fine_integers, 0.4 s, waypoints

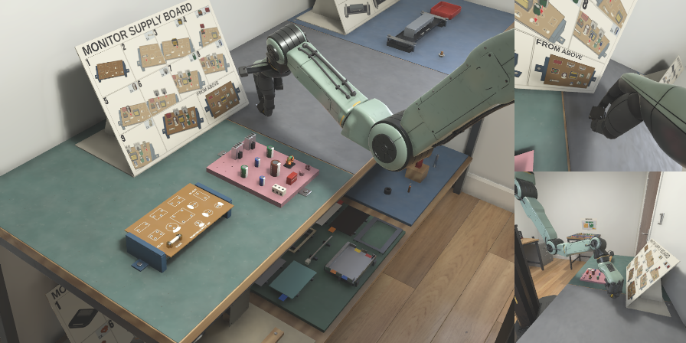R 497 -533 42, -8 -5 -99, 31 -95 3, 9, tips 19 36 148, 21 76 150, 8 54 76, -13 51 67. Camera 479 887 876, 2 -81 -59, -100 -6 6
49683,-53254,4193,30609,4768,-1427,939,1942,3616,14832,2102,7568,15015,832,5362,7597,-1343,5134,6746

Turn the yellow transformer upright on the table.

49253,-51694,4232,29075,5907,-5662,0,2084,5067,14442,2315,6101,14594,829,5285,7657,-1339,5054,6793
